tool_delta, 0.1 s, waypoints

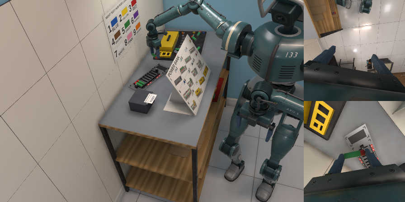R -94 918 1447, -1 100 1, 52 1 -85, 64. L 302 821 653, 0 100 0, 75 0 -66, 110. Base. Camera 1044, -9 68 73, 99 13 0

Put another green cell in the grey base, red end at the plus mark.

R418539506499500496494 L500500500 B500500500
